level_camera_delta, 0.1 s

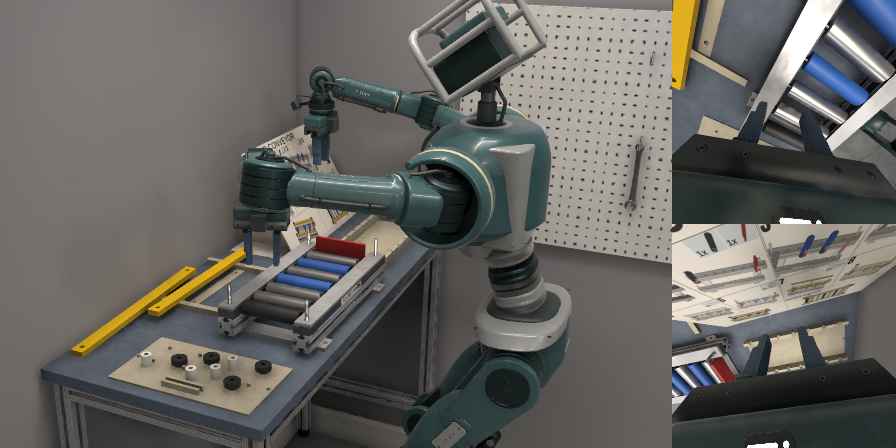R -33 566 2065, 0 100 1, 42 -1 91, 38. L -147 649 1565, 0 100 0, 100 0 -10, 46. Base. Camera 1586, 0 34 94, 100 -1 0

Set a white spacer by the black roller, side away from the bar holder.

R500500500 L491501448499484500500
